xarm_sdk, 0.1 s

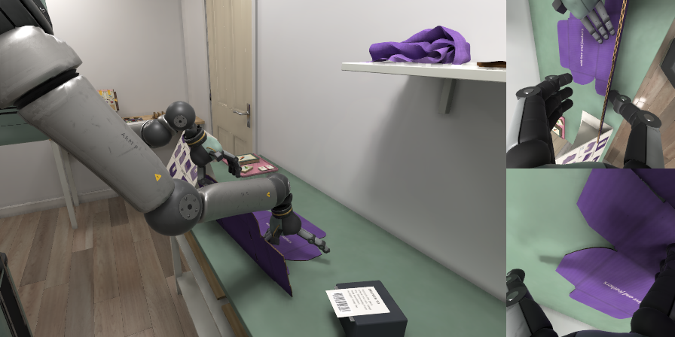R 635 -140 21, 26 -4 -97, -60 78 -19, 126, tips 0 -103 125, 23 103 128, 0 102 128, -23 102 129. L 500 33 229, 50 -1 -87, -87 0 -50, 54, tips 0 36 145, 23 -36 147, 0 -36 147, -23 -36 147. Base. Camera 133 -746 591, 48 80 -36, 85 -52 -1
right.set_servo_cartesian([635.1, -140.3, 21.2, -169.1, 10.3, -140.7])
right.set_gripper_position(850)
right.move_thumb(0.0, -102.8, 124.8)
right.move_index(23.0, 103.3, 127.7)
right.move_middle(0.0, 102.5, 128.4)
right.move_ring(-23.0, 102.3, 128.6)
left.set_servo_cartesian([500.4, 32.8, 229.0, -150.2, -0.4, -90.2])
left.set_gripper_position(366)
left.move_thumb(0.0, 36.4, 144.5)
left.move_index(23.0, -35.7, 146.8)
left.move_middle(0.0, -35.6, 146.8)
left.move_ring(-23.0, -35.6, 146.8)
base.move(0.0, 0.0, 0.0)

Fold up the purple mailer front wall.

right.set_servo_cartesian([632.9, -141.6, 10.7, -164.9, 10.5, -140.3])
right.move_thumb(0.0, -102.0, 124.8)
right.move_index(23.0, 95.4, 133.5)
right.move_middle(0.0, 101.6, 128.6)
right.move_ring(-23.0, 101.6, 128.6)
left.set_servo_cartesian([454.4, 34.6, 210.2, -150.2, -0.5, -90.2])
left.set_gripper_position(358)
left.move_thumb(0.0, 35.1, 144.2)
left.move_index(23.0, -35.5, 146.9)
left.move_middle(0.0, -35.5, 146.9)
left.move_ring(-23.0, -35.5, 146.9)
